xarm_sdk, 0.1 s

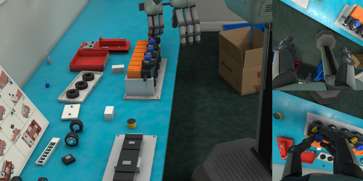R 402 -179 160, 1 0 -100, 3 100 0, 22, tips 0 -17 144, 23 12 145, 0 23 147, -23 13 145. L 421 242 318, 0 0 -100, 0 -100 0, 126, tips 0 76 145, 23 -74 147, 0 -74 147, -23 -74 147. Base. Camera 826 1428 808, -17 -86 -49, -97 24 -7
right.set_servo_cartesian([401.9, -178.9, 160.5, 179.9, 0.7, 178.4])
right.set_gripper_position(148)
right.move_thumb(0.0, -17.2, 143.9)
right.move_index(23.0, 12.1, 144.6)
right.move_middle(0.0, 22.6, 146.9)
right.move_ring(-23.0, 12.7, 144.5)
left.set_servo_cartesian([420.6, 242.3, 318.2, -180.0, 0.1, 0.0])
left.set_gripper_position(850)
left.move_thumb(0.0, 75.7, 144.9)
left.move_index(23.0, -74.1, 146.5)
left.move_middle(0.0, -74.1, 146.5)
left.move_ring(-23.0, -74.1, 146.5)
base.move(0.0, 0.0, 0.0)

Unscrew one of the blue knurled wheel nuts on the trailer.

right.set_servo_cartesian([402.2, -178.4, 160.8, 180.1, 0.2, 205.6])
right.set_gripper_position(49)
right.move_thumb(0.0, -7.2, 140.7)
right.move_index(23.0, 11.3, 144.6)
right.move_middle(0.0, 12.1, 144.2)
right.move_ring(-23.0, 12.6, 144.4)
left.set_servo_cartesian([420.6, 242.4, 318.1, -180.0, 0.0, 0.0])
base.move(0.1, 0.0, 0.0)
